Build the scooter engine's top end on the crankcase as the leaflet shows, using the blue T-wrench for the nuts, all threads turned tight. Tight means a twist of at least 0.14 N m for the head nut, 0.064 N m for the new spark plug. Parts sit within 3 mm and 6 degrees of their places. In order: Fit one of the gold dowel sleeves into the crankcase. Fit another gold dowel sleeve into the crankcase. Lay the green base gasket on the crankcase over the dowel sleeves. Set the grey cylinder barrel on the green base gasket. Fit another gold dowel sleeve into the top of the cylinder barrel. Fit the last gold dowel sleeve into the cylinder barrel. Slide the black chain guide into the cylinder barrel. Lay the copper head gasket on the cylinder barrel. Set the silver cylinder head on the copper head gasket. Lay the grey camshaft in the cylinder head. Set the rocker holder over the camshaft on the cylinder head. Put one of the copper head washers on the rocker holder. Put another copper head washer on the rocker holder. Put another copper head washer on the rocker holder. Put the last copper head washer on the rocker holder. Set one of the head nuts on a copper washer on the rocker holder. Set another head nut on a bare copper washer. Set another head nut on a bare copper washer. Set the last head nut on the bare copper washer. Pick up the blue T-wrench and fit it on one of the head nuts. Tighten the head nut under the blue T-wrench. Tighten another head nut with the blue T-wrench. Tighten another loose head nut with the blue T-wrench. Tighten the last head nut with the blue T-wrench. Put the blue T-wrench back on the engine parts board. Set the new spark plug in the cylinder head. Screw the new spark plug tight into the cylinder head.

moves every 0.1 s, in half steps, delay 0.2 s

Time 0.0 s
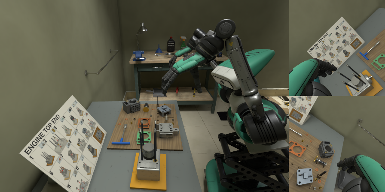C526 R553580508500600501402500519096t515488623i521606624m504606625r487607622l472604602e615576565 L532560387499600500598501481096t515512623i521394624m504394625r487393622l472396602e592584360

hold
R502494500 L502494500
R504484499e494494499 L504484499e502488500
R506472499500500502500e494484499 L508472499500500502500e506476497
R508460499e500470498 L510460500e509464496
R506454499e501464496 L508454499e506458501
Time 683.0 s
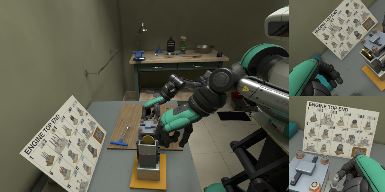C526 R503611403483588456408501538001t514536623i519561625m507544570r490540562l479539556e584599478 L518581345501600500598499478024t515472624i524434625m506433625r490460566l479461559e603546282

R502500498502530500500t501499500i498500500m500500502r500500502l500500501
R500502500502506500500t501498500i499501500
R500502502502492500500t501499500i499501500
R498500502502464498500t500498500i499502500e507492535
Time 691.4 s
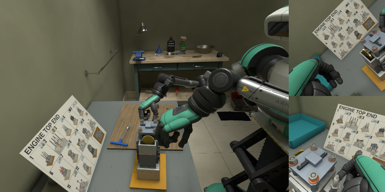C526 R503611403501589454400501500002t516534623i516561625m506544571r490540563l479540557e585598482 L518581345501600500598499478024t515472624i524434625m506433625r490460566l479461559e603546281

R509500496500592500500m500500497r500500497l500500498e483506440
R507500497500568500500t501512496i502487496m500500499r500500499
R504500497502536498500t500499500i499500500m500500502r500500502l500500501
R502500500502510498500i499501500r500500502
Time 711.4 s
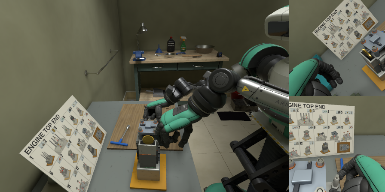C526 R503611402473588461418500557002t515535623i516561625m506544569r491540560l479540554e583600474 L518581345501600500598499478024t515472624i524434625m506433625r490460566l479461559e603546282

R502500502502494498500t500499500i500501500
R498502502500468500500t500498500i500502500
R494500503500432500500t500497500i500503500
R493498503500408500500t500496500i500503500e515486566
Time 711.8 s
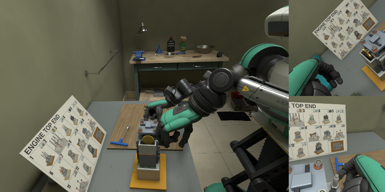C526 R503611402474589461417500556005t515533624i516564625m506544571r491540562l479540555e583600472 L518581345501600500598499478024t515472624i524434625m506433625r490460566l479461559e603546282

R491498504498400500500t501500500i499500500e504476554
R491494504498404500500t500499500m500500501r500500502l500500502
R490494502496410503500t500499500m500500502l500499502
R493494497496436503500m500500502r499500502l500499502
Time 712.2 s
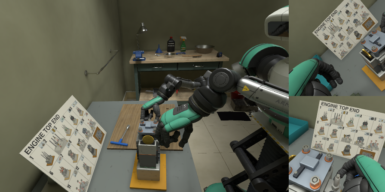C526 R503612403506589455401502490008t515531624i515565625m506544571r491540562l479540556e584596482 L518581345501600500598499478024t515472624i524434625m506433625r490460566l479461559e603547282

R498494498496470503500t500498501m500500502r499500502l500500502
Rm500500502
Ri500500501r500500502l500500502
Rt500501500i500501500
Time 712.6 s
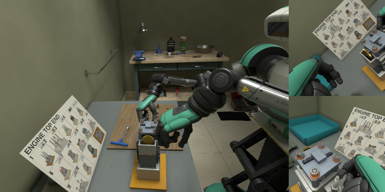C526 R503611403519588457408500461011t515528624i515565625m507543573r490540565l478539558e582594481 L518581345501600500598499478024t515472624i524434625m506433625r490460566l479461559e603547281

R498500498500490500500t500505500i500495500
R498500498500474500500t500506499i500494499r500501500
R498500498500478500500t502518494i503482494m500500498r500501498l501501498
R500500500500498500500t500501500i500499500m499500500r500501500l501500500
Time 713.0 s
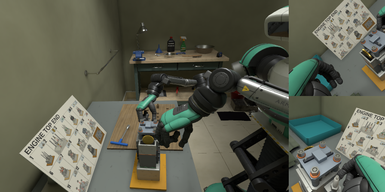C526 R502611402522588459412500453005t515532624i515562625m507543574r490540566l478539560e580593479 L518581345501600500598499478024t515472624i524434625m506433625r490460566l479461559e603547282

R504500501500532500500t500508498i501493498m500500499r500500499l500500499e517518513
R509500502502570500500t502518494i503484494m500500497r500500497l500500498e530538517
R511502502502594498500t503525490i504478490e530542507
R512502500500604498500t502521492i503479491m500500497r500500497l501501497
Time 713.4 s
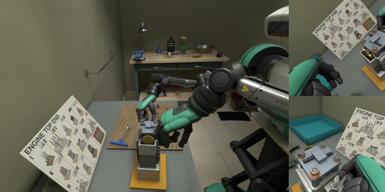C526 R503611403513589455404501473002t515534624i516560625m506544572r490540564l479539558e583596481 L518581345501600500598499478024t515472624i524434625m506433625r490460566l479461559e603546282

R512502498500604500500t502517494i502482493m500500497r500500497
R509502496502600500500t502515494m500500497l501501498
R509502496502580500500t502509497i502490497m500500499r500500499l500500499
R506502499502546500500t501501500i500499500m500500502r500500501l500499501
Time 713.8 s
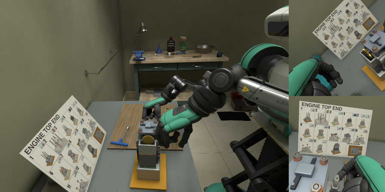C526 R503611402478588458412501547002t514535623i516560625m506544568r490541560l479540555e585602473 L518581345501600500598499478024t515472624i524434625m506433625r490460566l479461559e603546281

Rt501499500i499501500r500500502
R502502502502498498500t502499500i499501499l500500501
R500502502502474498500t501498500i499501499
R496500503500438500500t501497500i500501499e510494555
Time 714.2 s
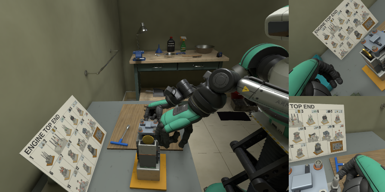C526 R503611402471588463422500563005t514534623i516563625m506544570r490540562l479540556e583602468 L518581345501600500598499478024t515472624i524434625m506433625r490460566l479461559e603546282

R493500505500412500500t500494500i499504500m500500501r500500501l500500501
R493498505500402500500t500494501i499505501m500500502r500500502l500500502
R490496502498402500500t500499501i499503501
R490494500496408501500t501501500i500499500m500500502r500500502l500500502
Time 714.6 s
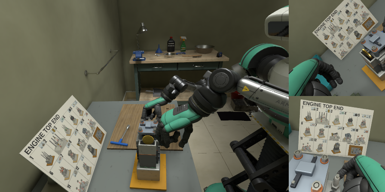C526 R503612403496589455401501511012t514528624i515567625m507544571r490540563l478540557e585600480 L518581345501600500598499478024t515472624i524434625m506433625r490460566l479461559e603546282

R492494500496430503500i500497500m500500502r500500502
R496494499496464503500t501500500
Rl501499501
R502498502498498500500
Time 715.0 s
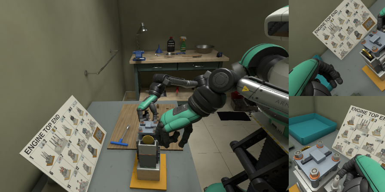C526 R502611402519588457408501462010t515529624i515566625m507544573r490540566l478540559e582595479 L518581345501600500598499478024t515472624i524434625m506433625r490460566l479461559e603546281

hold
R500500500
R498500498500484500500t500499500i500501500
R495500497502452500500
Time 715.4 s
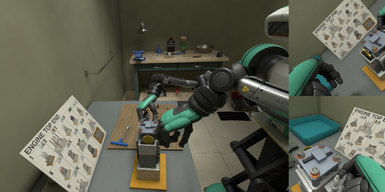C526 R503611403519588457408500461011t515529624i515565625m507544574r490540566l479539560e582595479 L518581345501600500598499478024t515472624i524434625m506433625r490460566l479461559e603546282

R495498497500442500500t500504500i501495500
R497498496498466500500
Rt500504500i501495500
Rt499500500i500499500
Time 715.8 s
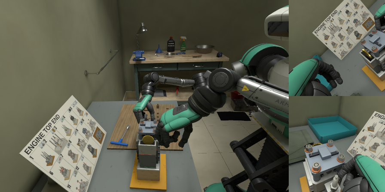C526 R502611403532588464424501435006t515531624i516561625m507544574r490540566l479539560e577590473 L518581345501600500598499478024t515472624i524434625m506433625r490460566l479461559e603546282

Rt500510497i501489497m500500499r500500499l500500499
Rt502520493i503480492m500500497r500500497l500500497
Rt503524491i505477490l501500497
R500498500500504500500t503521492i504479491m500500497r500500497
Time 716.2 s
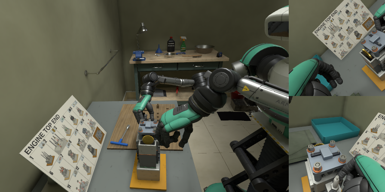C526 R502611402531588465424501435002t515533624i516558625m507544572r490540565l479539558e577590473 L518581345501600500598499478024t515472624i524434625m506433625r490460566l479461559e603546282

R502498502500518500500t502520493i504480492m500500497r500500497l501501497
R505500503500542500500t502519493i503482492m500500497
R507500503500560500500t502518494i502482493m500500497r500500497l500500498
R509500502500566500500t503515495i501484494m500500497r500500497l500500498
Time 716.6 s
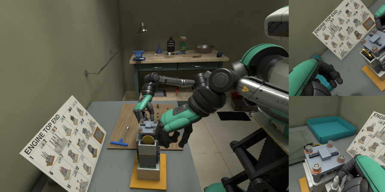C526 R502611403528588462418501442002t515533624i518558625m507544569r491540561l480539555e578591474 L518581345501600500598499478024t515472624i524434625m506433625r490460566l479461559e603546282

R507500503502566500500t505513496i502485495m500500497l500500498
R507502503502562500500t506511497i502486495m500500497r499501498l500501498
R505502503500550500500t504506499i501492498m500500499r500500499l500500499
R503502504500528498500t501500500i500499500m500500502r500500501l500500501
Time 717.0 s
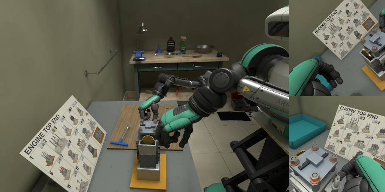C526 R503611402504589454400500492002t511535623i515560626m507544565r490540558l479540552e585598482 L518581344501600500598499478024t515472624i524434625m506433625r490460566l479461559e603546281

Rt501499500i500501500m500500502
Rt501498500
R498502502500490500500t501498500i499501499
R496500503500474500500t500497500i499501499
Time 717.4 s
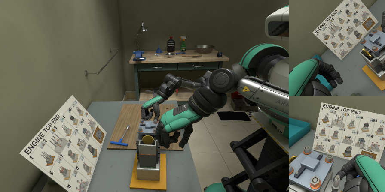C526 R503611402498588453400500505005t511533623i516562626m507544566r490540559l479540553e585599481 L518581345501600500598499478024t515472624i524434625m506433625r490460566l479461559e603546282

R496498503500462500500t502493500i499506499m500500502r500500502l500500502
R496498501500458500500t503495501i500507500m500498504r500500504l501498503
R496498499498458500500t503499501i500502500r500500504
R496496499498460500500i500498500m499499503r499501503l500499502
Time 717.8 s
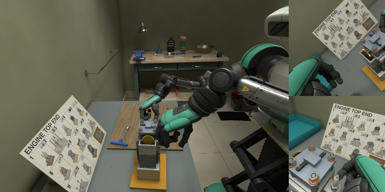C526 R503611403508589454401501484012t512528623i515566625m507544568r491540560l479540554e585598482 L518581345501600500598499478024t515472624i524434625m506433625r490460566l479461559e603546282

R498498498500470500500m499500502r500500502
R500498498500486500500m500500502r500500502l500500501e494488499
Rt501500500m500500502r500500502l500500502
Rm500501502
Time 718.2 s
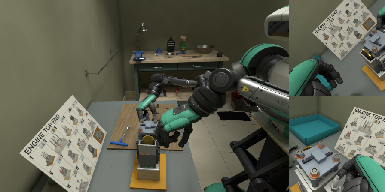C526 R503611402520588457409501460010t514529624i515566625m506542571r490540564l479538557e582594480 L518581345501600500598499478024t515472624i524434625m506433625r490460566l479461559e603546282

Rl500501501
R500498500500498500500t500504500i500495500m500501502l500501501
R500498500500496500500
Rt500504500i500495500
R500500500500502500500i500497499
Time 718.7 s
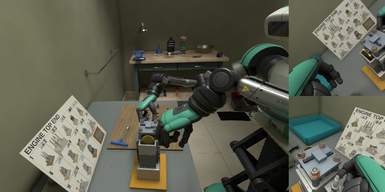C526 R503611403520588457409501459008t515530624i515564626m506543574r490541566l478539559e581594480 L518581345501600500598499478024t515472624i524434625m506433625r490460566l479461559e603546282

R502500500500516500500t501514496i502485495m500500498r500500499l501500499
R504500501500540500500t503526490i505475489m500500497r500500497l501500497
R507500503502560500500t503528487i505473487m500500497
R509502502502568500500t504527488i505474488m500500497r500500497l501500497
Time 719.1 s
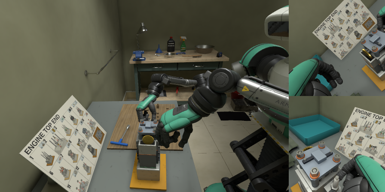C526 R503611402516588456406501466003t515534624i516560625m506543573r490541565l479539559e583595482 L518581345501600500598499478024t515472624i524434625m506433625r490460566l479461559e603546282

R506502501500568500500t506524490i505475489m500500497r500500497
R504502501500562500500t508522492i503476490m500500497l501501498
R505502503500550500500t506512497i502486495m500500499r500500499l500500499
R503502504500528500500t503501500i500498499m500500502r500500501l500500501
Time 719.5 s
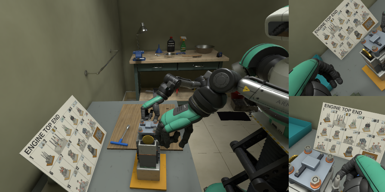C526 R503611402493588453401500514000t509537622i516560625m507543569r490540561l479539555e585599481 L518581344501600500598499478024t515472624i524434625m506433625r490460566l479461559e603546281

Rt502498500i498500499r500500502
R499502504502498498500t503497500i499501499
R497500507502484498500t502498500i499501499
R495500507500460500500t501498500i499502500
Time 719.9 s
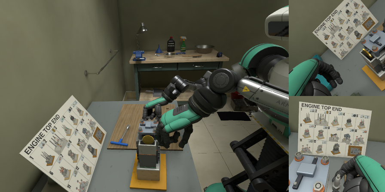C526 R503611402485588455405500531003t509535623i518562626m507543571r490540562l479539556e584599479 L518581344501600500598499478024t515472624i524434625m506433625r490460566l479461559e603546282

R495500505500442500500t502494501i499505500m500500501r500500501l500500501
R494498503500434500500t503492501i498505500m500500502r500500502l500500502
R494496499498432500500t503497501i499500500
R491494498498436500500i499498500m500500502r500500502l500500502
